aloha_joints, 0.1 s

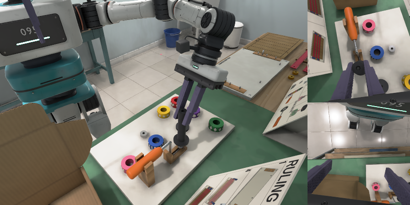R joints 142 22 -93 99 -40 98 -100, 301 -48 380, 0 0 -100, 0 100 0, 128. L joints 100 44 -97 60 118 -84 112, 589 278 166, 4 -39 -92, -99 -11 0, 24. Torso joints 344. Base. Camera 889 10 549, -67 39 -63, 54 84 -5
[1.739, 0.766, -1.695, 1.050, 2.053, -1.471, 1.947, 0.19, 2.472, 0.377, -1.623, 1.720, -0.697, 1.713, -1.753, 1.00, 0.344, 0.000, 0.000, 0.000]

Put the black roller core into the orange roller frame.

[1.696, 0.776, -1.693, 1.066, 2.038, -1.429, 1.938, 0.11, 2.472, 0.377, -1.623, 1.720, -0.697, 1.713, -1.753, 1.00, 0.344, 0.000, 0.000, 0.000]
